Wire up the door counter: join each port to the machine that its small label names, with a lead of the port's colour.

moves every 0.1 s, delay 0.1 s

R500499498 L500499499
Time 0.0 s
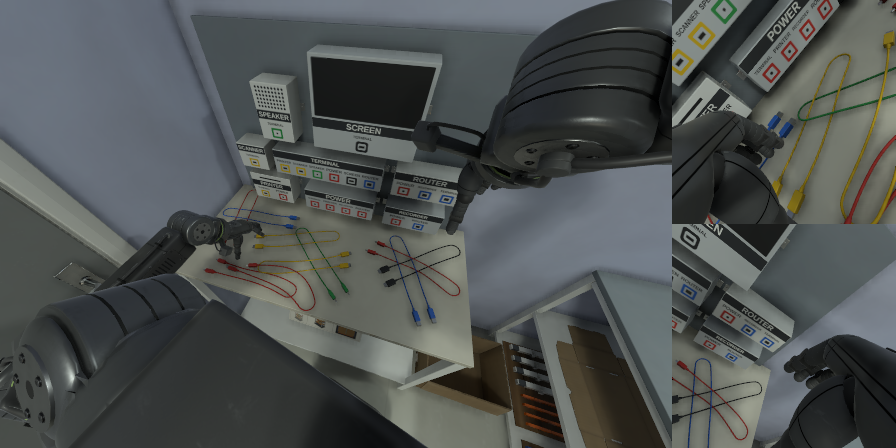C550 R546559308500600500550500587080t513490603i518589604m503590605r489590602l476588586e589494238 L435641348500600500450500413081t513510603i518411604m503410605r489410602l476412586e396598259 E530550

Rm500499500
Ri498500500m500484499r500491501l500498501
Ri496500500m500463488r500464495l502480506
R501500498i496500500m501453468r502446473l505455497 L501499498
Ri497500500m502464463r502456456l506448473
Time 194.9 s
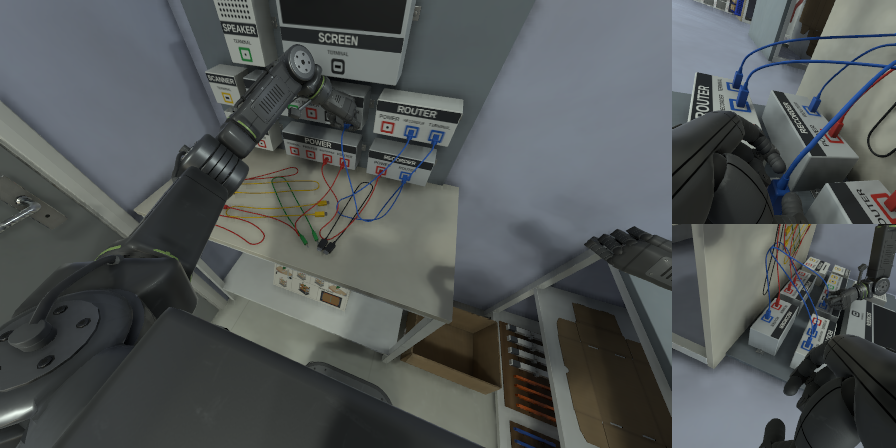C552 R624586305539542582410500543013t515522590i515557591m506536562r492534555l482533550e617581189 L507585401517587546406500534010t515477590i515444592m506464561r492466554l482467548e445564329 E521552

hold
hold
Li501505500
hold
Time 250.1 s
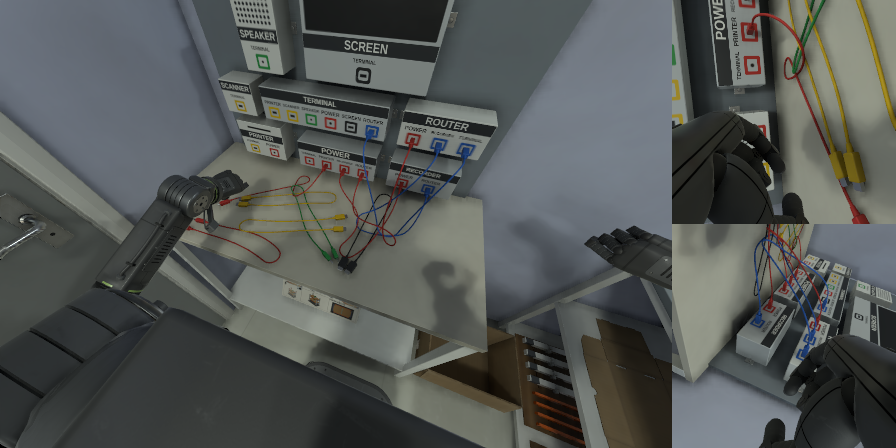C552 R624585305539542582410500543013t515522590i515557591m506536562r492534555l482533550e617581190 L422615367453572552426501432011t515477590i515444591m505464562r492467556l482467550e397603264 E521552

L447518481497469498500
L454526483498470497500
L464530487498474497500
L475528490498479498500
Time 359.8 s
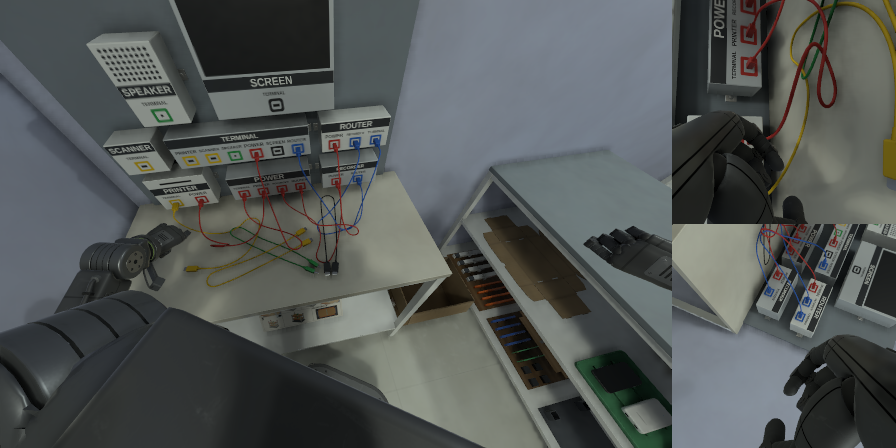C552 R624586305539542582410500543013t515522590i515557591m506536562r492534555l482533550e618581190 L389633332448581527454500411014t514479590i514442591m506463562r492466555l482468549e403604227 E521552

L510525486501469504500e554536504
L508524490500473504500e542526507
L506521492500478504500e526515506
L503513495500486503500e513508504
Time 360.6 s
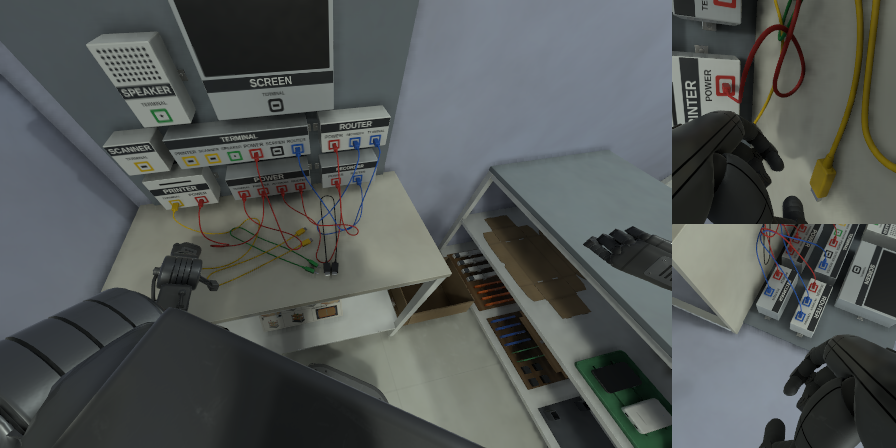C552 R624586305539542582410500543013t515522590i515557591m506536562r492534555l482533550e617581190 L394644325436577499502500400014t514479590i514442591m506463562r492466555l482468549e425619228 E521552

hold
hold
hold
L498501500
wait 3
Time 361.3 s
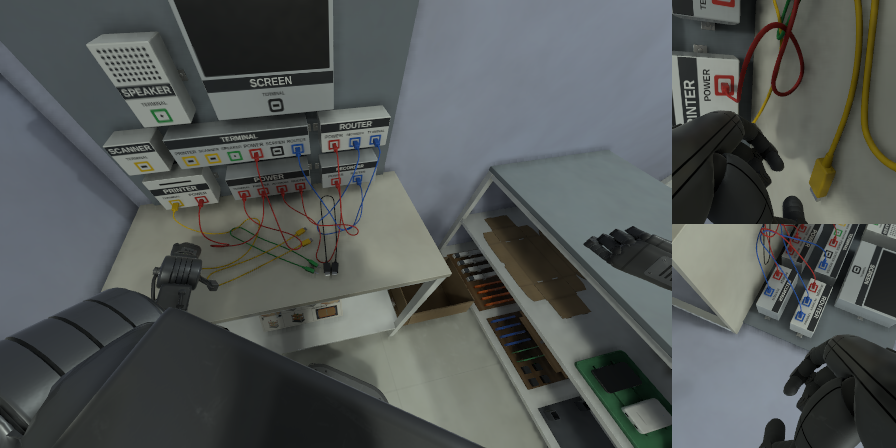C552 R624586305539542582410500543013t515522590i515557591m506536562r492534555l482533550e617581190 L393645325436577499502500400014t514479590i514442591m506463562r492466555l482468549e424619229 E521552

L501508500500499500500e497498499
L503515500500498500500e495497499
L503518499e494497499
L502516499500498500500e494497499
L500512499e493497499
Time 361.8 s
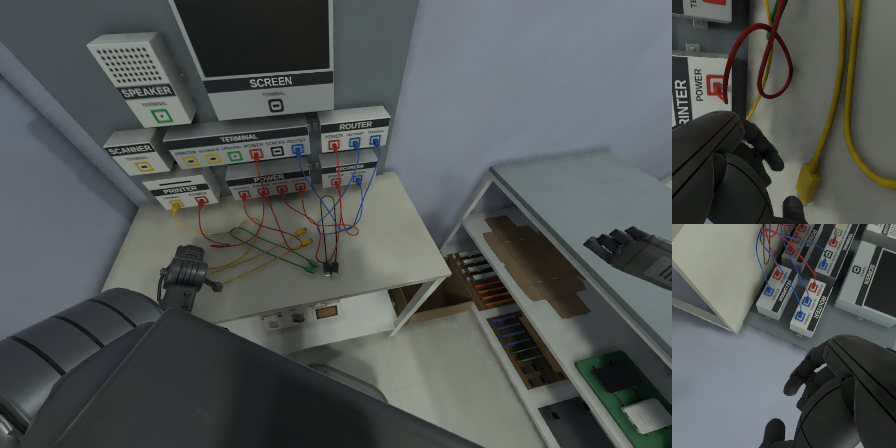C552 R624586305539542582410500543013t515522590i515557591m506536562r492534555l482533550e617581190 L394649325436577498503500400014t514479590i514442591m506463562r492466555l482468549e423618229 E521552

L500510500e492496500
L499507500
hold
L499501499
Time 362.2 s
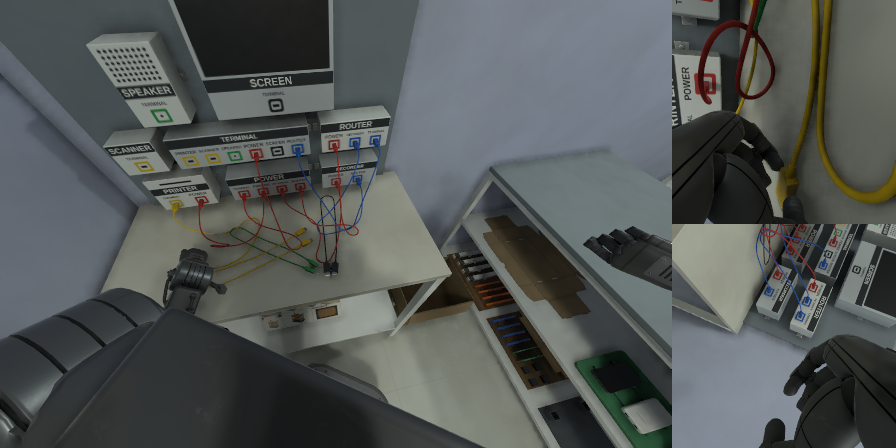C552 R624586305539542582410500543013t515522590i515557591m506536562r492534555l482533550e617581190 L394652325436576497504500400014t514479590i514442591m506463562r492466555l482468549e421617229 E521552

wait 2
Lt500498500i500502500
Lt500496500i500505500
hold
Lt501497500i501505500
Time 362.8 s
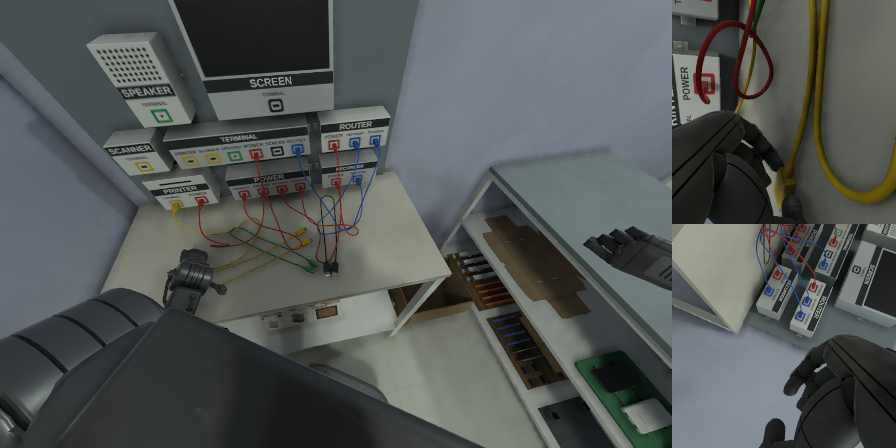C552 R624586305539542582410500543013t515522590i515557591m506536562r492534555l482533550e617581190 L394653325436577497504500400012t514478590i514443591m506463562r492466555l482468549e421617228 E521552

Lt501498500i501505500
hold
Lt500502500i499500500
Lt501491496i502509495m500500499r500500499
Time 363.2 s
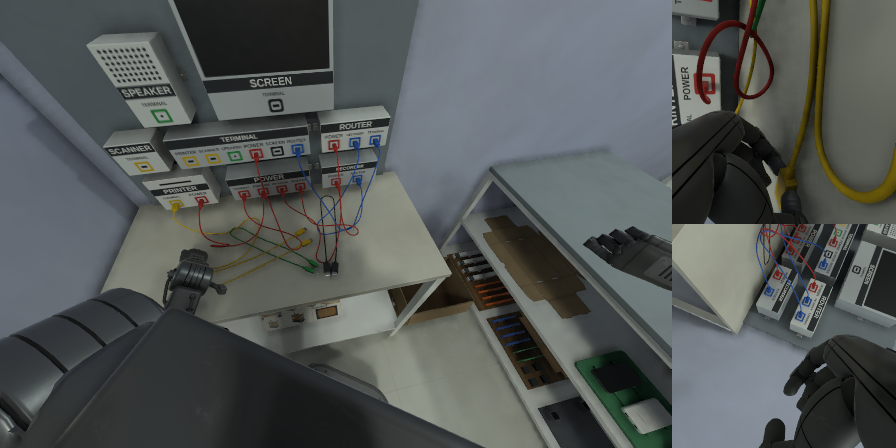C552 R624586305539542582410500543013t515522590i515557591m506536562r492534555l482533550e617581190 L394652325436577497504500400007t514475590i515448591m506463562r492466555l482468549e421617228 E521552

Lt502481490i504517489m500500497r500500497l500500498
Lt503478488i504519487l501500498
Lt503477486i504521485m500500497
Lt503476484i505522483m500500497r500500498l501499498
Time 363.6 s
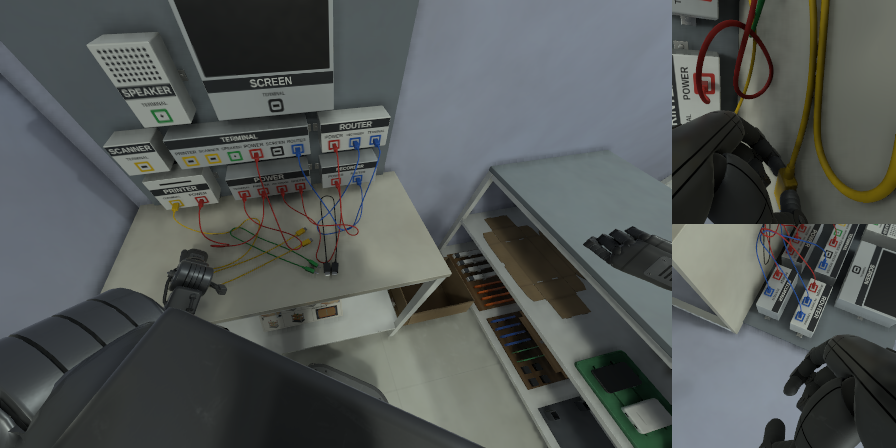C552 R624586305539542582410500543013t515522590i515557591m506536562r492534555l482533550e617581190 L394653325436577497504500400005t514474590i515448591m506463560r492466553l482468548e421617228 E521552

Lt504475483i506524482r500500498l500500498
Lt504475483i505524482m500500497r500500498l500500498
hold
Li506525481m500500497r500500498l500500498
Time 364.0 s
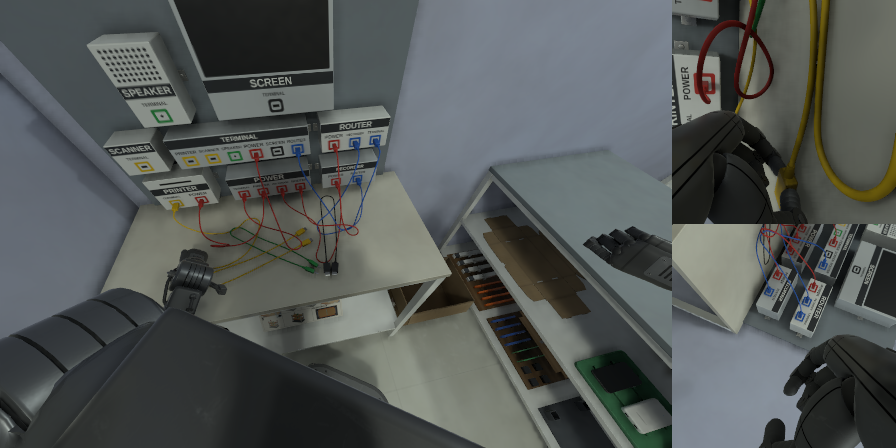C552 R624586305539542582410500543013t515522590i515557591m506536562r492534555l482533550e617581190 L394652325436577497504500400005t515473590i515448592m506463557r492466551l483467546e421617228 E521552

L499499501
L499488502500501500500
L500475505500504500500m500499498r500499498l500499499
L501463513501512500500t502479486i505522485
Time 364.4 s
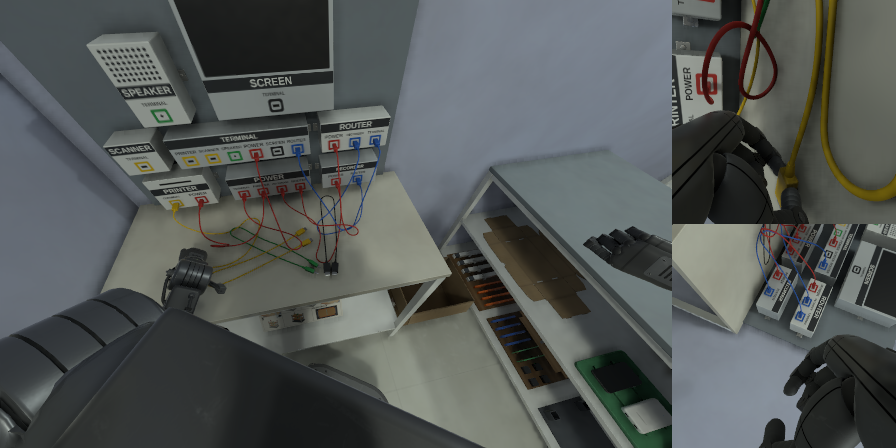C552 R624586305539542582410500543013t515522590i515557591m506536562r492534555l482533550e617581190 L394650325436577497504500400005t515473591i515448592m506463554r492466549l482467544e420617228 E521552

L503458521501521500500t501483489i504519488m500499498r500499498l500499499
L504456527501527500500t500487493i503514492l500499499
L504456530500530500500t500487492r500499499
L504455532500530500500t501484490i504517489l500499500
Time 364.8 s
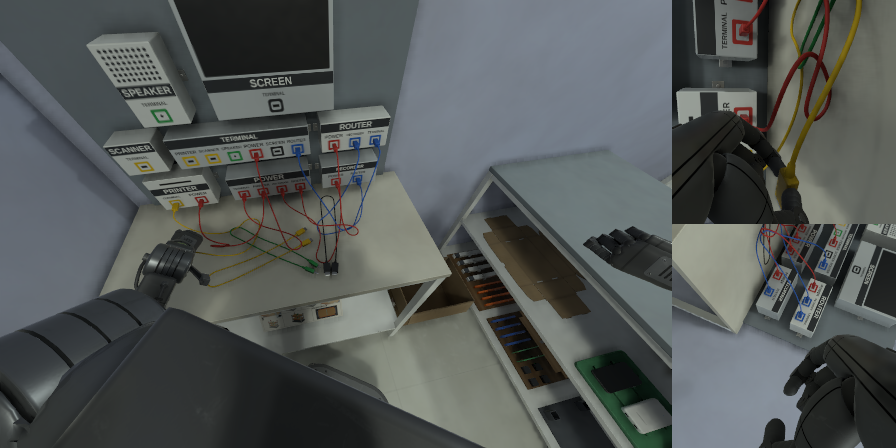C552 R624586305539542582410500543013t515522590i515557591m506536562r492534555l482533550e617581190 L396636333437576514479500402006t515473591i515448592m506462552r492465547l482466543e408610231 E521552

L504455532500531500500t501481488i504519487r499499500
L505455532500531500500t502479487i505521485m500500501
L505455532500531499500t503477485i506523483e464454526
L505454532500531499500t504475482i506524480e474465528
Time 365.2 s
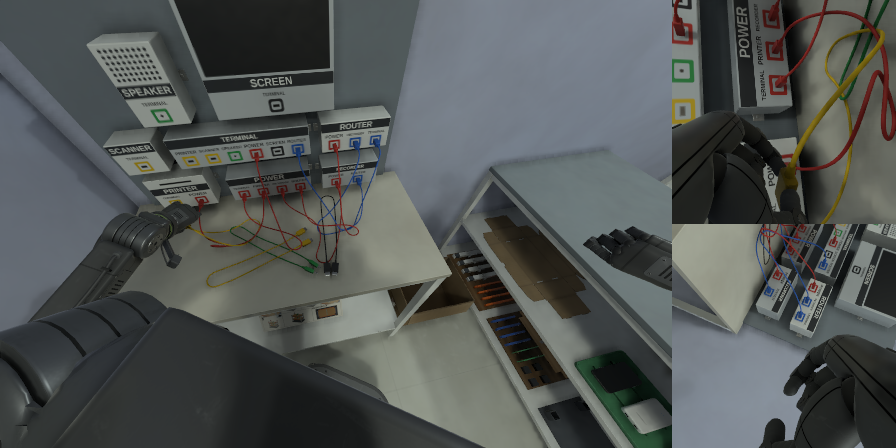C552 R624586305539542582410500543013t515522590i515557591m506536562r492534555l482533550e617581190 L397620345446576535445499417006t514473590i515448592m506462552r491464547l482465543e391594238 E521552

L505455532501530499500e484477531
L504456532501530499500e487479535
L504460533501531499500e489478539
L501471537501531500500
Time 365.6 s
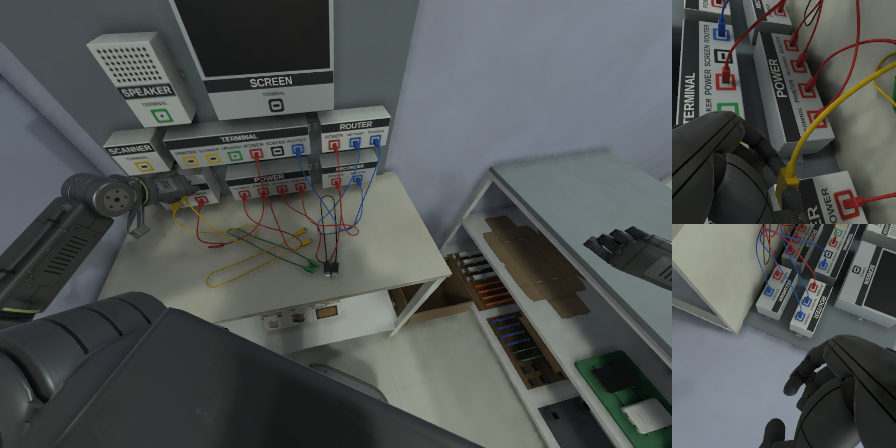C552 R624586305539542582410500543013t515522590i515557591m506536562r492534555l482533550e617581190 L400605357463577552418500442005t516473591i515448592m506462553r491464547l482465543e383584249 E521552

L498484540501530500500
L495495537501525500500
L494500531501520499500
L496501518
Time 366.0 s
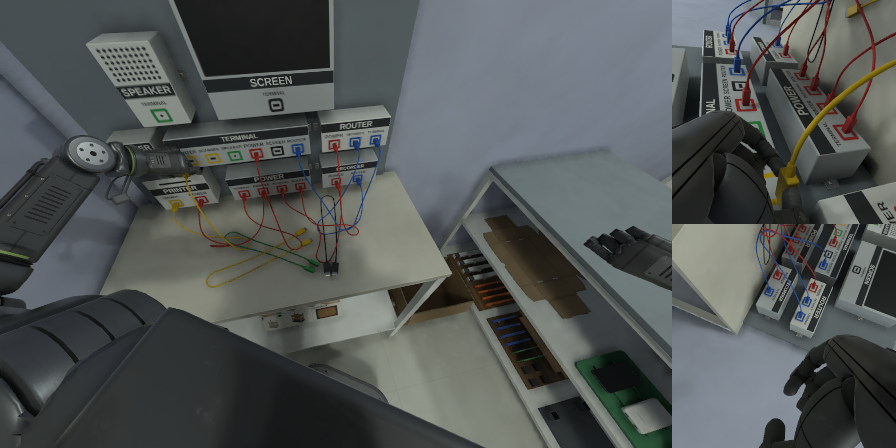C552 R624586305539542582410500543013t515522590i515557591m506536562r492534555l482533550e618581189 L400600371483576562404500473005t516473591i515448592m506462553r491464547l482465543e381575265 E521552

L498500507501505500500
L500499500t501478486i505522484r500499499
Lt500483489i504518488m500499498l500499499
Lt499487492i503514491
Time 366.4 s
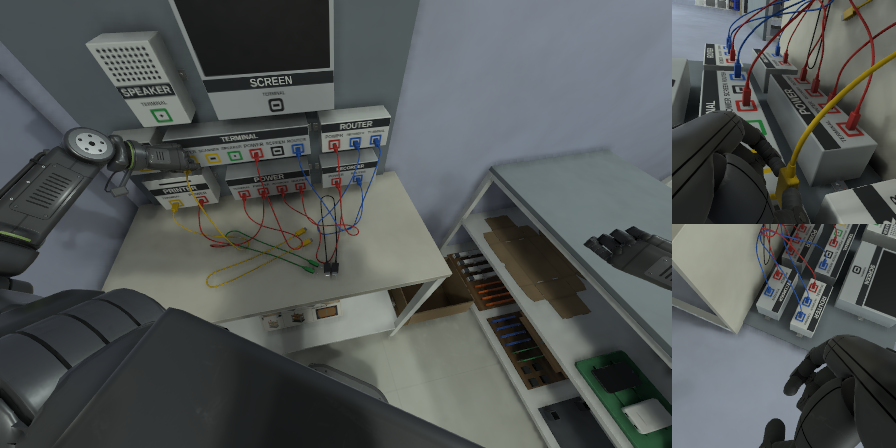C552 R624586305539542582410500543013t515522590i515557591m506536562r492534555l482533550e618581189 L399600374488576564402501480005t515473591i515449592m506462553r491464547l482465543e381572271 E521552

Lt500488493i503513492m500500499
Lm500501501
hold
L500499498
hold
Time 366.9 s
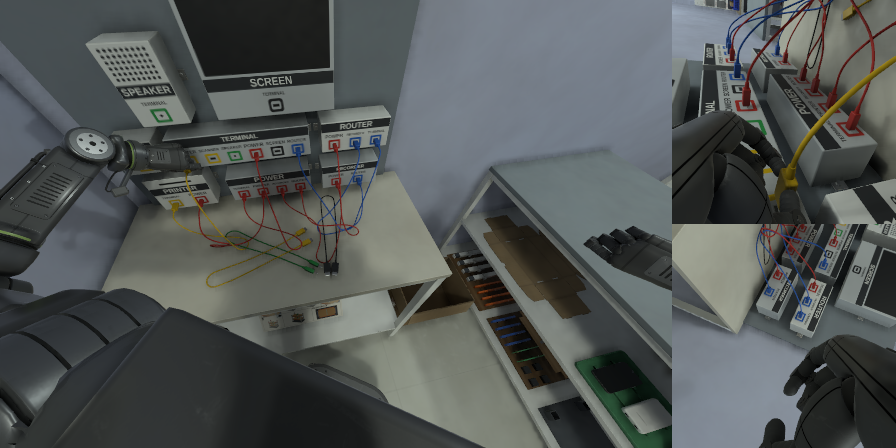C552 R624586305539542582410500543013t515522590i515557591m506536562r492534555l482533550e618581189 L399600374488576564402501480006t514474590i515449592m506462552r491463546l481464542e381572271 E521552

L501499498
hold
hold
hold
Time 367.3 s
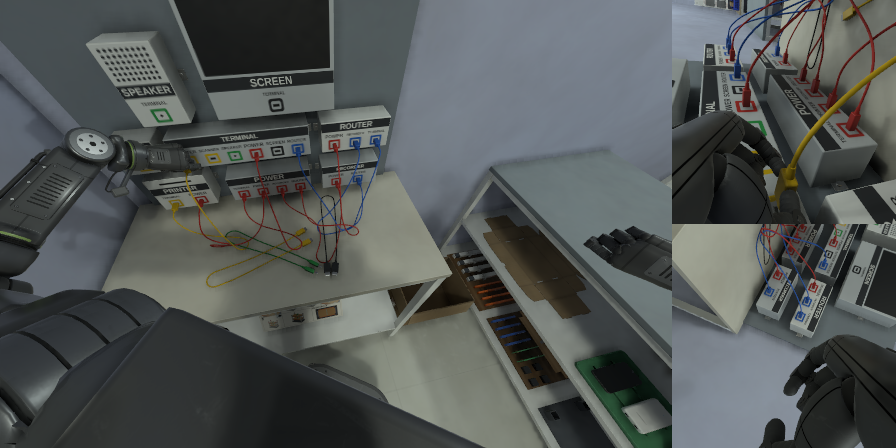C552 R624586305539542582410500543013t515522590i515557591m506536562r492534555l482533550e618581189 L399600374488576564402501480006t514474590i515449592m506462552r491463546l481464542e381572271 E521552

L497499501497500499500
L495499504495500499500
L495499506
L497499505
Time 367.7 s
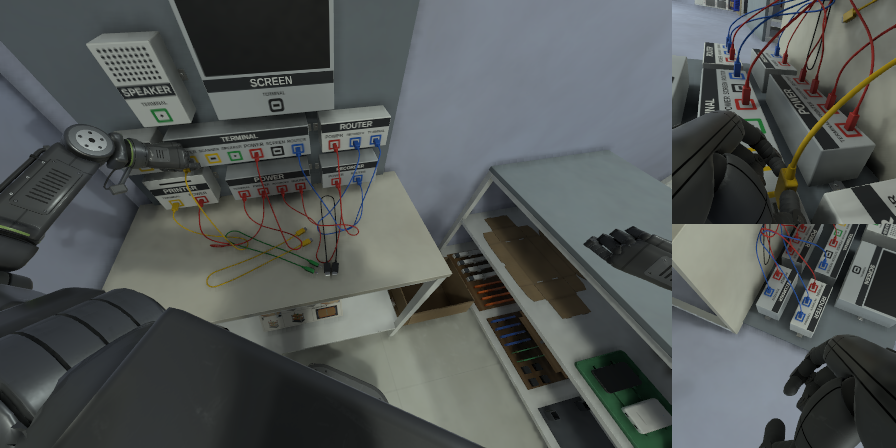C552 R624586305539542582410500543013t515522590i515557591m506536562r492534555l482533550e618581190 L398600375488578561402501480006t514474590i515449592m506462552r491463546l481464542e381571272 E521552

L499498503
L500498501
L501499501
L502499501
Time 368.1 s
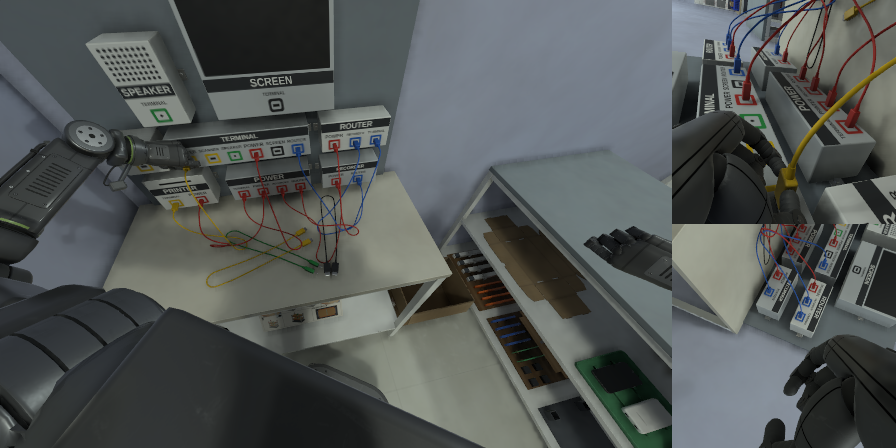C552 R624586305539542582410500543013t515522590i515557591m506536562r492534555l482533550e618581189 L398600376488579560402501480006t514474590i515449592m506462552r491463546l481464542e381569274 E521552

L503499501
L504499501t501486494i503514491l501501501
L504500501t501484492i503517489
L503500501i503516490
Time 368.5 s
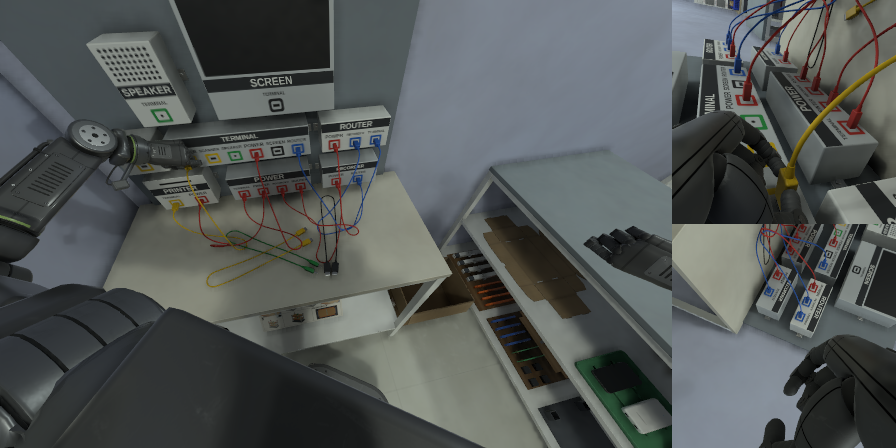C552 R624586305539542582410500543013t515522590i515557591m506536562r492534555l482533550e618581190 L399600377488579560402501480006t515474590i515449591m506462552r491463546l482465542e381569275 E521552

Lt501487494i503513493
L500499500t501486493i502513492
L498499501501500497500t501483491i503516490
L497499501501500495500t501480489i504518488
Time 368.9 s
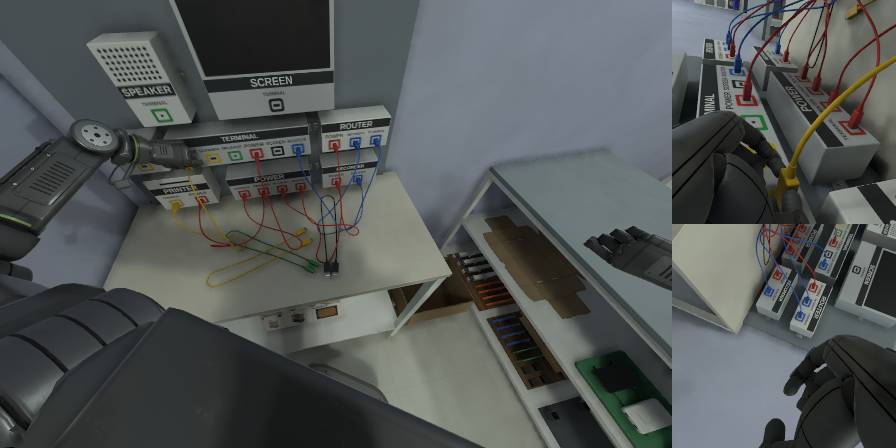C552 R624586305539542582410500543013t515522590i515557591m506536562r492534555l482533550e618581190 L399600378488579560402501480006t515475591i515450591m506462552r491463546l482465543e381568275 E521552

L496500501501500495500t502478487i505520485
L497500501t502476485i505522483
Lt503474483i506523481
L499500501500500499500
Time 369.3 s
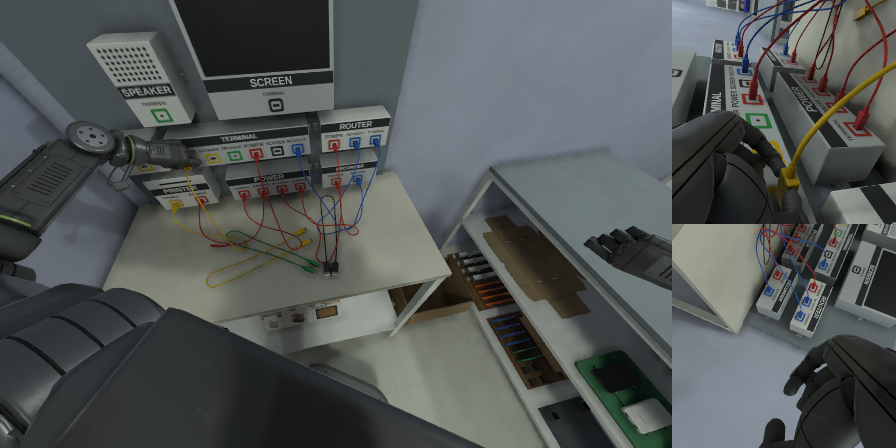C552 R624586305539542582410500543013t515522590i515557591m506536562r492534555l482533550e617581190 L398600378492579561402506480006t515474591i515449591m506462552r491463546l482465543e381569276 E521552

Lt503474482
hold
hold
L499500500
L499500499
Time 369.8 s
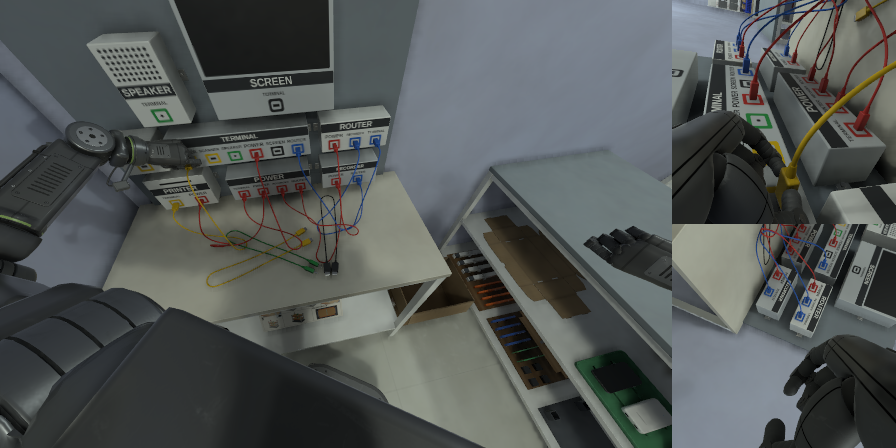C552 R624586305539542582410500543013t515522590i515557591m506536562r492534555l482533550e617581190 L398600378493579561402506480006t515474591i515449592m506462552r491463546l482465543e381569276 E521552

L499500500
hold
L498499502
L498499503
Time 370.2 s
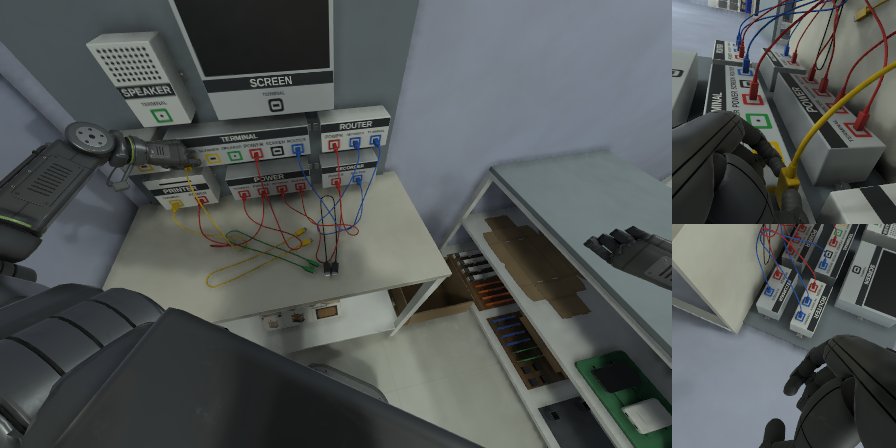C552 R624586305539542582410500543013t515522590i515557591m506536562r492534555l482533550e617581190 L398600378493579561402506480006t515474591i515449592m506462552r491463546l482465543e381569276 E521552

L498500505
L498500506
L497500508
L497501508
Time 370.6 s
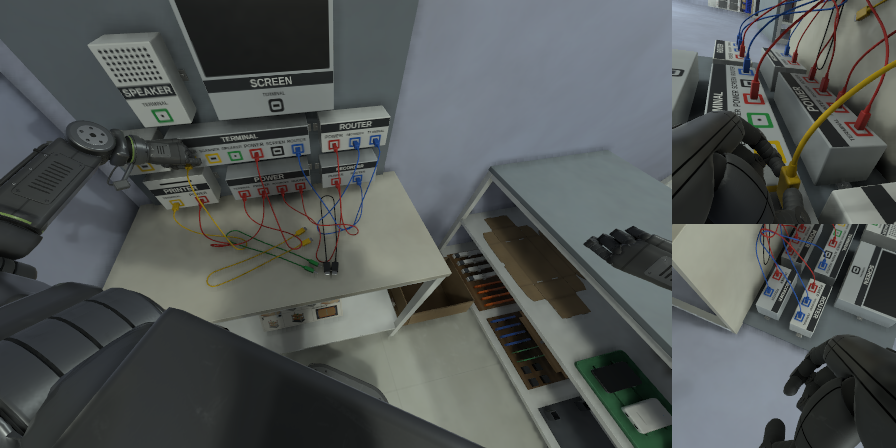C552 R624586305539542582410500543013t515522590i515557591m506536562r492534555l482533550e617581190 L398599379493579561402506480006t517474591i515449592m506462552r491463546l482465543e381569277 E521552

hold
hold
hold
hold
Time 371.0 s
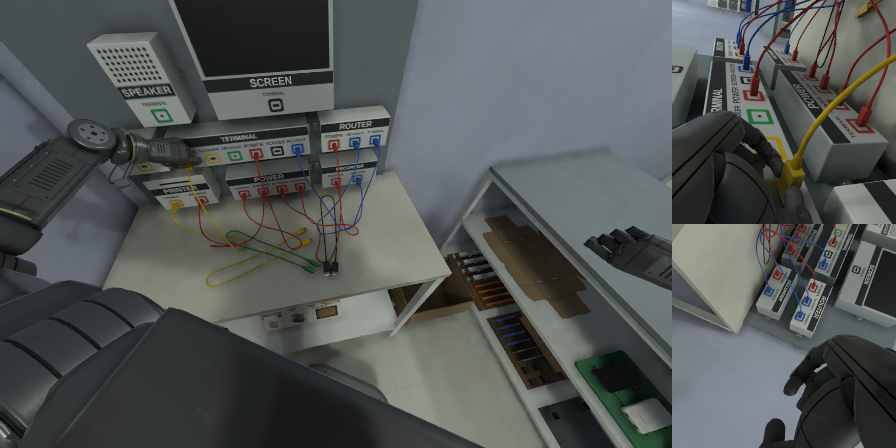C552 R624586305539542582410500543013t515522590i515557591m506536562r492534555l482533550e617581190 L398599380493579561402506480006t518474591i515449592m506462552r491463546l482465543e382568278 E521552

hold
Lt499475482i506524480
L498500502501499500500
L499501502507500501500e499505493
L499501501512500502500
L499500502512500504500
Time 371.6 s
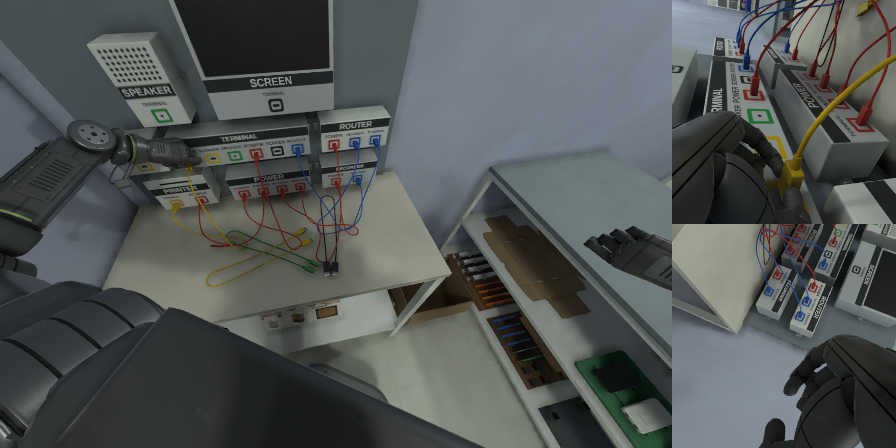C552 R624586305539542582410500543013t515522590i515557591m506536562r492534555l482533550e617581190 L398599380492577563402506480006t517474591i515449592m506462552r491463546l482465543e381568277 E521552

L499500503508500506500
L499500503503500507500
L499500503500500506500
L499499503496500502500
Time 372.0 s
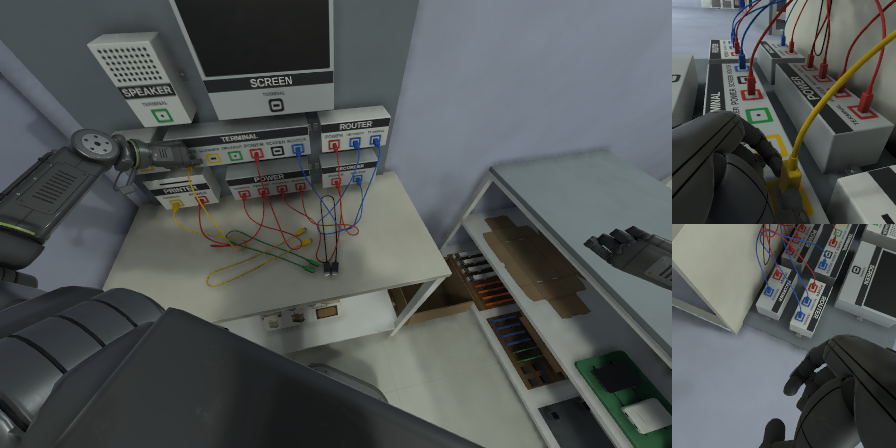C552 R624586305539542582410500543013t515522590i515557591m506536562r492534555l482533550e617581190 L398599380488570571402502481006t516474591i515449592m506462552r491463546l482465543e381571274 E521552

L498498503494500497500
L498499503499500494500
L498501502505500494500
L499502502510500499500
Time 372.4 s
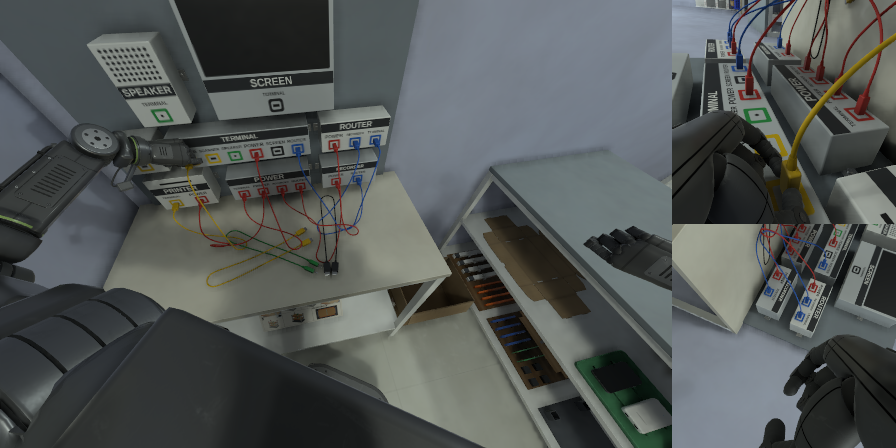C552 R624586305539542582410500543013t515522590i515557591m506536562r492534555l482533550e617581190 L398599381488573568402502481006t516474591i515449592m506462552r491463546l482465543e381569276 E521552

L499502502509500504500
L499501503503500506500
L499500503495499505500
L499498504491499501500
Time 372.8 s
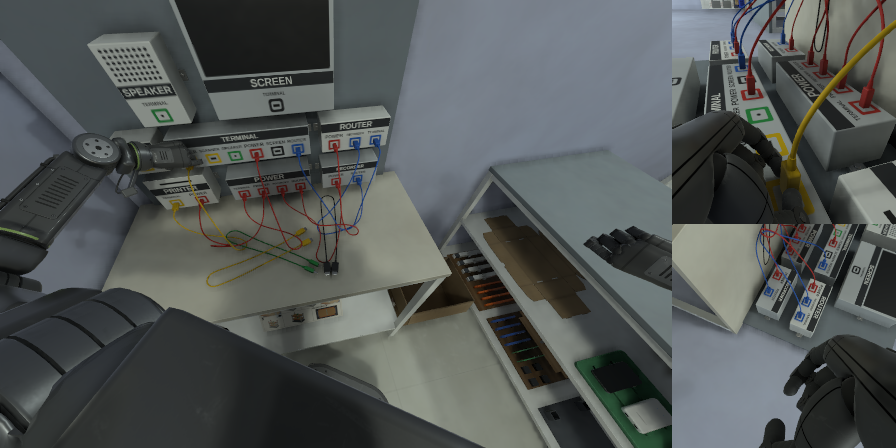C552 R624586305539542582410500543013t515522590i515557591m506536562r492534555l482533550e617581190 L398599381487566574402502481006t516474591i515449592m506462552r491463546l482465543e382573273 E521552

L498498504491499496500
L498499504498500494500
L498501503504500494500
L499501503506500499500
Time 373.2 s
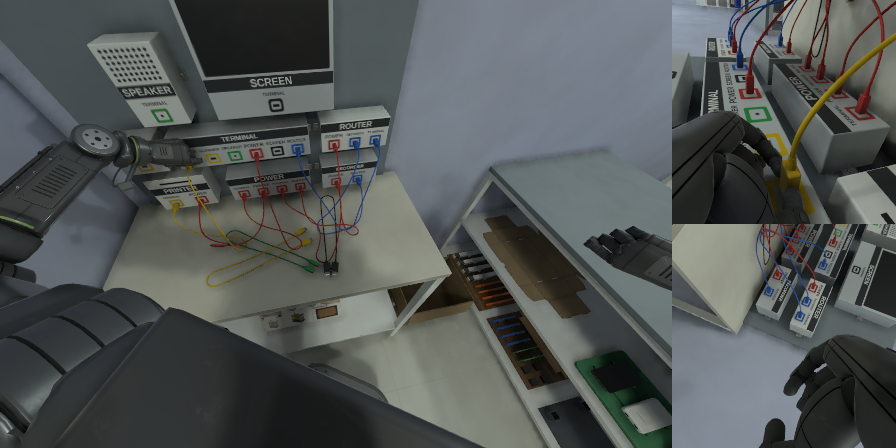C552 R624586305539542582410500543013t515522590i515557591m506536562r492534555l482533550e617581190 L398599381488573568402502481006t516474591i515449592m506462552r491463546l482465543e381570276 E521552

L499501503503500502500
L499500502501500503500
L499500501500500502500
hold
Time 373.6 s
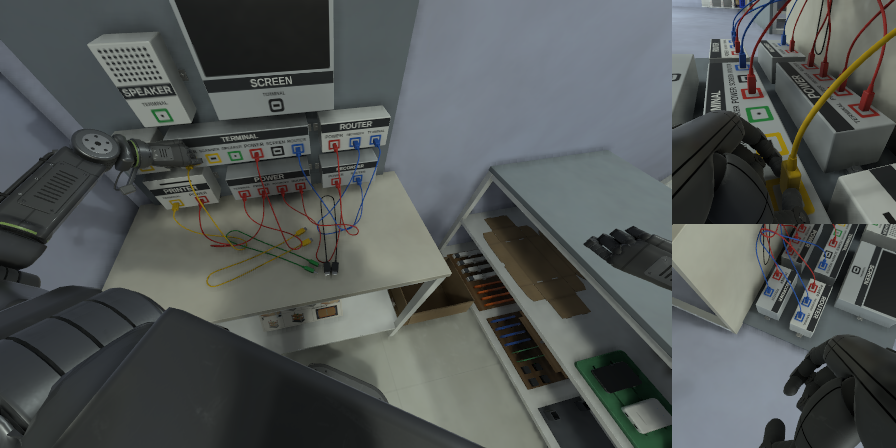C552 R624586305539542582410500543013t515522590i515557591m506536562r492534555l482533550e617581190 L398599381488569571402503481006t516474591i515449592m506462552r491463546l482465543e382572274 E521552

hold
hold
Lt499486492i503515491
Lt501500500i500501500
L499499501t500501500i500499500
